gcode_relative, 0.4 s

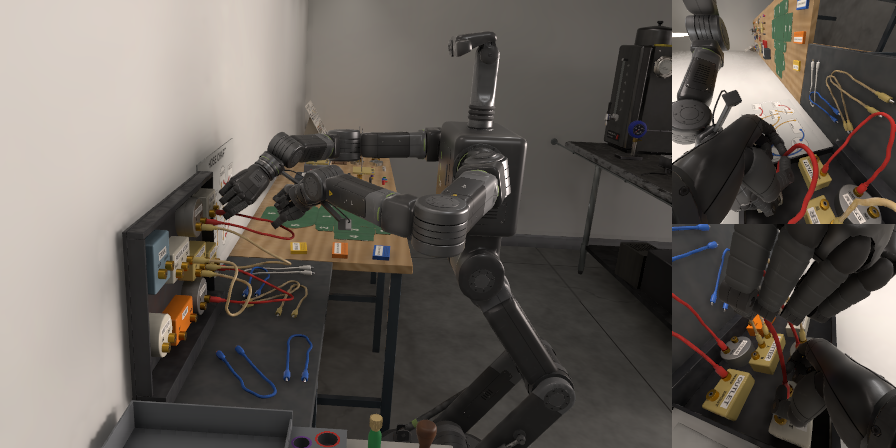R 612 172 1090, 70 -3 -71, 4 100 0, 9, tips 17 30 106, 18 65 108, 6 43 75, -10 41 66, -22 39 59. L 495 189 1080, 76 -10 -65, 13 99 0, 0, tips 18 -37 106, 19 -52 108, 7 -45 63, -10 -43 56, -22 -42 51. Base. Camera 317 1560 1513, 2 -96 -29, -100 -3 4

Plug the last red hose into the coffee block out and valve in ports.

T1 G91 G1 X2.9 Y-2.5 Z0.1 A0.2 B1.2 C-2.7 S9.8
